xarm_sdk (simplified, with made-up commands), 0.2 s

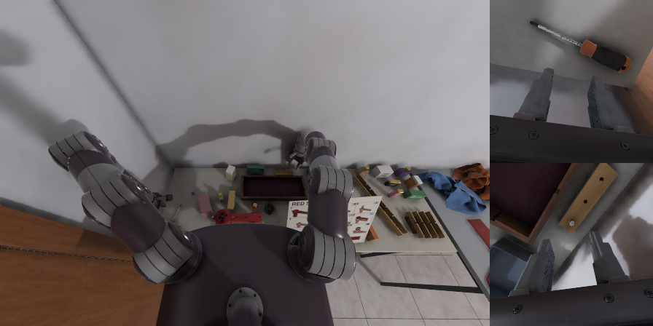R 570 -299 875, 0 0 -100, 71 70 0, 45. L 279 417 897, 0 0 -100, -100 0 0, 44. Base. Head 0 56. Camera 15 1 1720, 56 0 -83, 0 -100 0
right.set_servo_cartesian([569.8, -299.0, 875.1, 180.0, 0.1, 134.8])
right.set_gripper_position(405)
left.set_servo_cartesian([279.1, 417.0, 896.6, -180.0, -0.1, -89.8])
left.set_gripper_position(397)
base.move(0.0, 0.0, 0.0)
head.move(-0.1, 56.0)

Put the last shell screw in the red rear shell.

right.set_servo_cartesian([570.2, -298.7, 864.0, 180.0, 0.1, 134.8])
right.set_gripper_position(191)
left.set_servo_cartesian([279.2, 417.1, 896.5, -179.9, -0.1, -89.8])
base.move(0.0, -0.2, 0.0)
